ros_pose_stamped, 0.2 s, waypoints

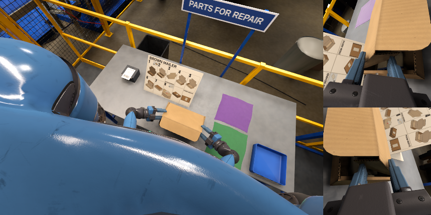R 371 -137 133, 48 77 -43, 67 0 74, 47. L 368 141 133, 49 -76 -43, -67 -1 -75, 48. Base. Camera 84 25 962, 36 17 -92, 42 -91 0
right_pose: {position: {x: 0.3708, y: -0.1373, z: 0.1326}, orientation: {x: -0.462, y: -0.708, z: -0.534, w: 0.013}}
right_gripper: {position: 0.0469}
left_pose: {position: {x: 0.3684, y: 0.1407, z: 0.1326}, orientation: {x: 0.468, y: -0.703, z: 0.536, w: 0.008}}
left_gripper: {position: 0.0476}
base: {forward: 0.0000, left: 0.0000, turn_left: 0.000}

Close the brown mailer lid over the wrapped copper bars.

right_pose: {position: {x: 0.3711, y: -0.1422, z: 0.1326}, orientation: {x: -0.474, y: -0.708, z: -0.524, w: 0.028}}
right_gripper: {position: 0.0466}
left_pose: {position: {x: 0.3684, y: 0.1400, z: 0.1321}, orientation: {x: 0.469, y: -0.703, z: 0.535, w: 0.012}}
left_gripper: {position: 0.0471}
base: {forward: 0.0000, left: 0.0001, turn_left: 0.000}
